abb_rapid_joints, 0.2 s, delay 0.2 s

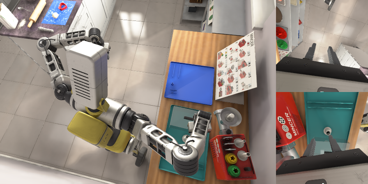R joints 27 132 -58 124 -73 61 -26, 177 -505 1030, -14 -8 -99, -44 90 -1, 45. L joints 113 52 -98 114 -73 94 -103, 389 205 1125, 0 0 -100, -27 96 0, 40. Torso joints 479. Base. Camera -113 -379 2076, 34 25 -90, 43 -90 -9
T_ROB_R: MoveAbsJ [27.3,131.9,-58.3,124.4,-73.5,61.3,-26.3], vmax, fine, tool0;
T_ROB_R: g_MoveTo 44.6;
T_ROB_L: MoveAbsJ [113.3,52.4,-98.0,113.7,-72.9,94.0,-103.4], vmax, fine, tool0;
T_ROB_L: g_MoveTo 40.2;
Set_torso [479.0];
Set_base [0.0,0.0,0.0];

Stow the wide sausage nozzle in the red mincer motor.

T_ROB_R: MoveAbsJ [17.3,120.0,-56.7,127.4,-88.6,59.2,-9.6], vmax, fine, tool0;
T_ROB_L: MoveAbsJ [113.3,52.5,-98.0,113.7,-72.8,93.9,-103.4], vmax, fine, tool0;
Set_base [-0.1,0.0,0.0];
